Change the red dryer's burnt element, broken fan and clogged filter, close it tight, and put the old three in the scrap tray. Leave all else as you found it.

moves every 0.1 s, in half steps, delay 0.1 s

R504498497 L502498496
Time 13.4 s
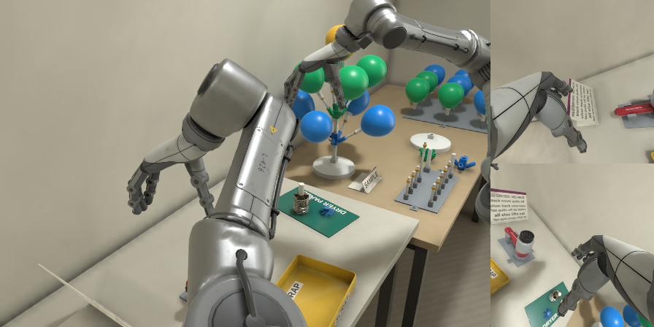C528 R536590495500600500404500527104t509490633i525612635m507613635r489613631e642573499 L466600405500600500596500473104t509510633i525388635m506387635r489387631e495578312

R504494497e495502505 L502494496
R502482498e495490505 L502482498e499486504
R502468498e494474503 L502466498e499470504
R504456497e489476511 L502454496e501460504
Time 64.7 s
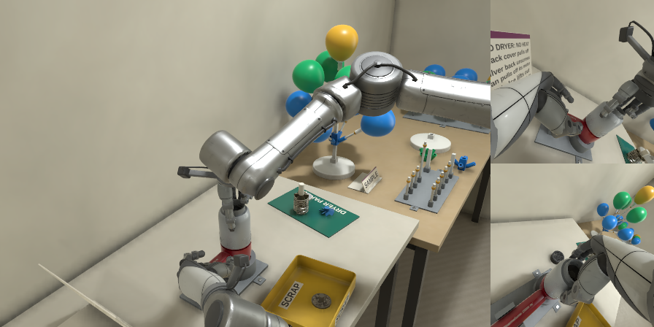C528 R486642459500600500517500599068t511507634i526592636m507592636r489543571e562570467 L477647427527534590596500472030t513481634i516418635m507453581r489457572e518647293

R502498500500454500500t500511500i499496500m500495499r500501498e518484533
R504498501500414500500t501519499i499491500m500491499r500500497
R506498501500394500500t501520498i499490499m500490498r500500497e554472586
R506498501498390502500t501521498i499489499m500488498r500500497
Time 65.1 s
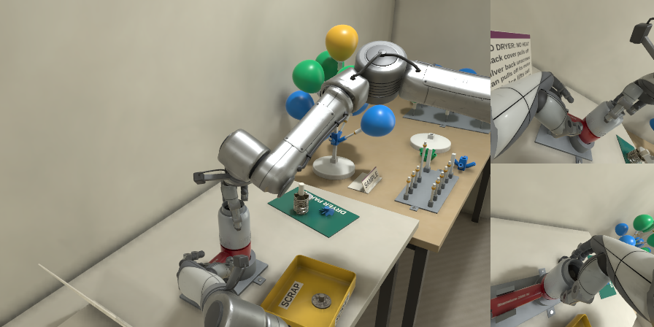C528 R486642459501600501475499597067t512508634i526592636m507592635r489544569e567567474 L477647427527533590596500472030t513481634i516418635m507453581r489457572e518647293

R506498501498390500500t501521498r500500497e563492587
R506498501498390500500t501521498r500500497
R504498501498390502500t501521498r500501497e562504570
R504498502498392502500t501521498r500501497
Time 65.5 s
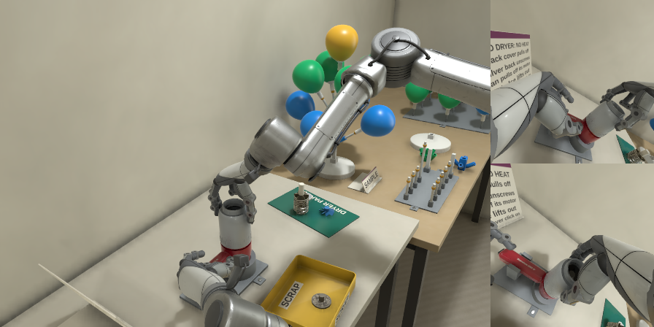C528 R486642459501600501412500548067t512509634i526591635m507592635r489544565e579564492 L477647427527534590596500472030t513481634i516418635m507453581r489457572e518647293

R504498502498404500500t501521498r500501497
R504498502498416500500t501521498e515474506
R503498504498424500500t500521498r500501498
R501498504498430500500t500521498
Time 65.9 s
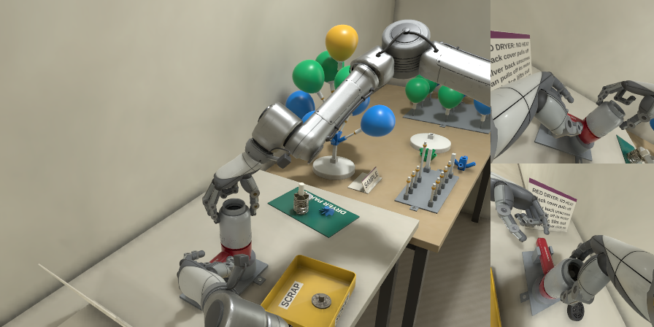C528 R486642459501600501404501474066t512509634i526591635m507592635r489545561e587559498 L477647427527533590596500472030t513481634i516418635m507453581r489457572e518647293

R500496502498434500500t500521498r500502499e496560514
R502498502498434500500t500521498e493608521
R502498502500422500500t500521498e477632503
R504498502500406498500t500521498e454622468
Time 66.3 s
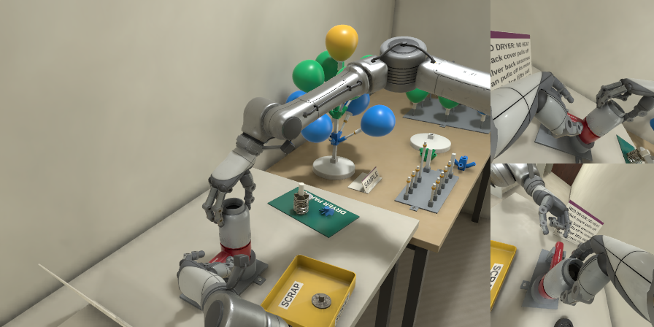C528 R486641460499600501430501429067t512509634i526591635m507592635r489547560e586577501 L477647427527534590596500472030t513481634i516418635m507453581r489457572e518647293

R504498502498398498500t500521498
R502498500498394498500t500521498
R504498499500420498500t500521498
R506500497500464498500t500521498
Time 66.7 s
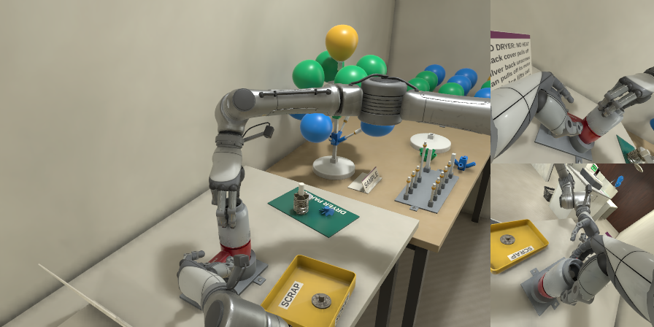C528 R485641460499600500487500401067t512509634i526591635m507592635r489547560e574587489 L477647427526534590596500472030t513481634i516418635m507453581r489457572e518647293

Rt500521498
R508498501t500521498
R506498501502500498500t500521498
Rt500521498
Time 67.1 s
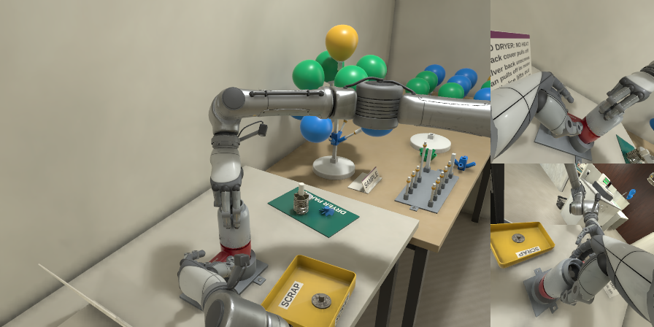C528 R486641460500600500496499400067t512509634i526591635m507592635r489547560e570588483 L477647427527534590596500472030t513481634i516418635m507453581r489457572e518647293

Rt500520499m500489499
R504498501t500509500i500495500m500495500
Rt500500499i500501500m500500501
Rt500499500m500501500
R504498501500502500500
Rt500499500i500501500m500500499
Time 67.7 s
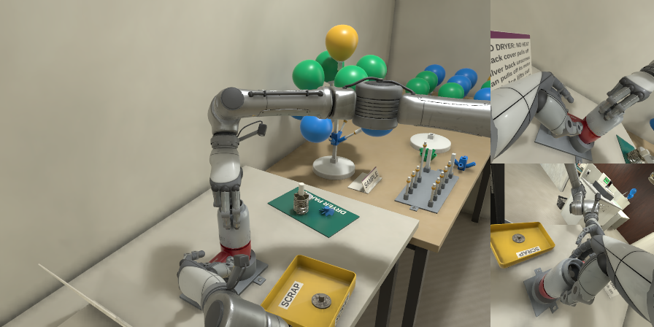C528 R486641460500600500496500400070t511507634i526593635m507594636r489547560e570587483 L477647427527534590596500472030t513481634i516418635m507453581r489457572e518647293

R504498501500502500500t500499500m500501500
R504498501502530500500t499496500i500506500m500505500r500499501e526494536
R504498501502574500500t499495500i499508500m500507500r500498505
R508498503500600502500t499497500i499505500m500505500r500497507
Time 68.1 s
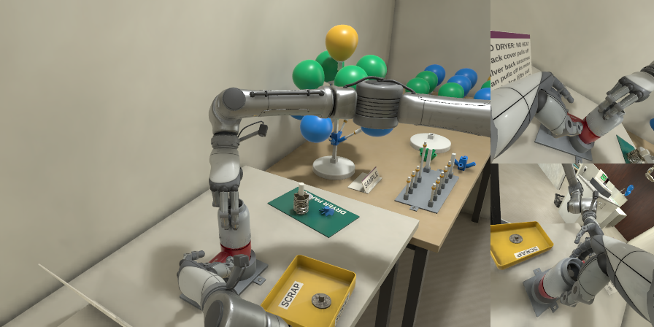C528 R485641460501600501479502402076t511504634i526597635m507597636r489546561e576586492 L476647427527533590596500472030t513481634i516418635m507453581r489457572e518647293

R508496499499606504500i500501500r500498507e567444571
R505496495498596504500i500499500r500499506e544398534
R505496495498582504500m500499500e520382501
R504498497498572502500
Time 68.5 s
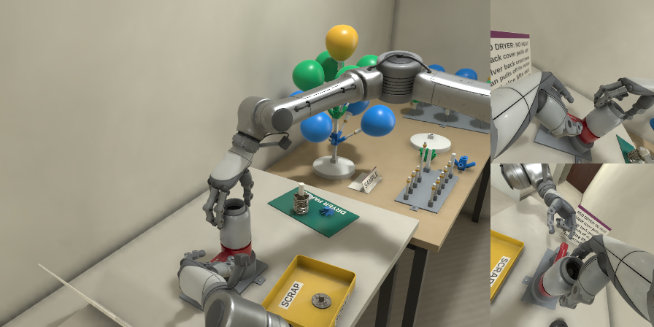C528 R486641460501600502424502436082t511502634i526600635m507600635r489544569e586574501 L477647427527534590596500472030t513481634i516418635m507453581r489457572e518647292

R506500499498570502500r500500501
R506500499498572502500
R506498499500574502500
R502498498500580502500e482510486
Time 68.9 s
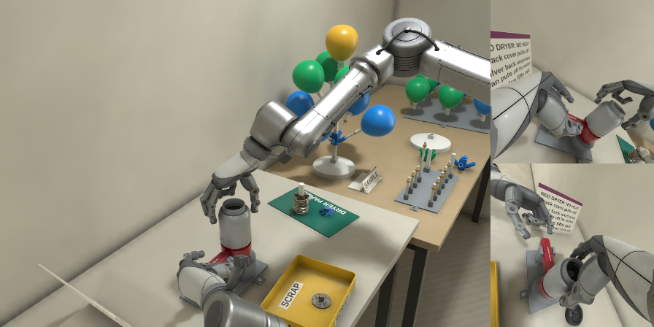C528 R486642460501600500400501491081t511502634i526600635m507600635r489544571e587561499 L477647427527533590596500472030t513481634i516418635m507453581r489457572e518647293

R500498498500594502500
R501498496500606502500e447502445
R501498496502610500500
R502496498502610498500
